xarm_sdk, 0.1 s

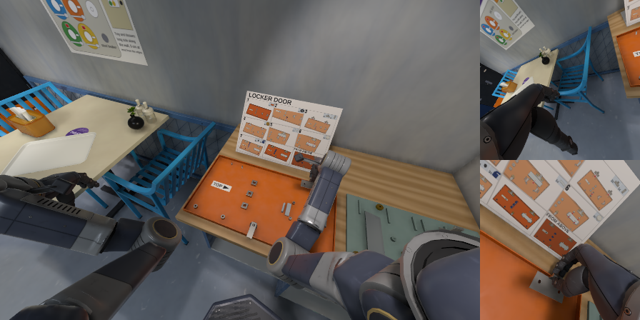R 517 -410 56, 0 0 -100, 84 -54 0, 4, tips 15 34 124, 23 53 125, 5 54 125, -10 43 56, -22 42 51. L 449 350 222, 0 0 -100, -100 0 0, 96, tips 15 12 123, 21 -106 124, 4 -106 125, -13 -107 122, -28 -104 102. Base. Camera 112 -16 667, 67 -13 -73, -19 -98 0
right.set_servo_cartesian([516.7, -409.9, 56.1, -179.9, -0.1, 57.2])
right.set_gripper_position(39)
right.move_thumb(14.9, 34.4, 124.3)
right.move_index(22.9, 53.2, 125.4)
right.move_middle(5.4, 54.3, 124.8)
right.move_ring(-10.4, 43.1, 55.6)
right.move_little(-22.1, 42.0, 50.8)
left.set_servo_cartesian([448.9, 350.4, 222.0, 179.9, 0.1, -90.0])
left.set_gripper_position(850)
left.move_thumb(15.0, 12.0, 123.1)
left.move_index(21.1, -105.7, 124.2)
left.move_middle(4.0, -106.2, 125.3)
left.move_ring(-12.6, -106.9, 121.5)
left.move_little(-28.2, -104.4, 102.2)
base.move(0.0, 0.0, 0.0)

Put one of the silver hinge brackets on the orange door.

right.set_servo_cartesian([516.9, -408.8, 54.4, -179.9, 0.0, 56.2])
right.set_gripper_position(0)
right.move_thumb(18.7, 57.5, 115.2)
right.move_index(20.3, 40.1, 119.5)
right.move_middle(5.1, 45.0, 120.1)
right.move_ring(-10.7, 43.4, 55.5)
right.move_little(-21.7, 42.0, 50.7)
left.set_servo_cartesian([448.9, 350.3, 222.0, 179.9, 0.1, -90.0])
base.move(0.1, 0.1, 0.0)
